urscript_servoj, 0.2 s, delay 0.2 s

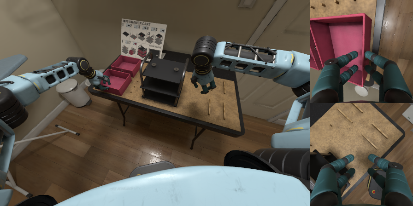R joints 102 63 -98 120 76 -105 -141, 436 -318 207, 11 -41 -91, -97 -26 0, 30, tips 18 -23 131, 19 23 131, -19 23 131, -19 -23 131. L joints 90 29 -110 54 105 -53 -8, 675 214 88, 31 -18 -93, -81 47 -36, 14, tips 19 15 131, 19 -15 131, -19 -15 131, -19 16 131. Torso joints 634. Base. Camera 125 -14 583, 56 -11 -82, -19 -98 0
servoj([1.7782, 1.0974, -1.7136, 2.0950, 1.3350, -1.8403, -2.4570]) # right
rq_move(187) # right
set_thumb([0.018, -0.023, 0.131]) # right
set_index([0.019, 0.023, 0.131]) # right
set_middle([-0.019, 0.023, 0.131]) # right
set_ring([-0.019, -0.023, 0.131]) # right
servoj([1.5690, 0.5027, -1.9113, 0.9374, 1.8314, -0.9313, -0.1417]) # left
rq_move(224) # left
set_thumb([0.019, 0.015, 0.131]) # left
set_index([0.019, -0.015, 0.131]) # left
set_middle([-0.019, -0.015, 0.131]) # left
set_ring([-0.019, 0.016, 0.131]) # left
set_torso([0.634])
set_base([0.000, 0.000, 0.0000])

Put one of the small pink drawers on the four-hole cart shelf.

servoj([1.5262, 0.4781, -1.9298, 0.8953, 1.8389, -0.8916, -0.1597]) # left
rq_move(223) # left
set_ring([-0.019, 0.015, 0.131]) # left
set_base([0.000, 0.000, 0.0002])
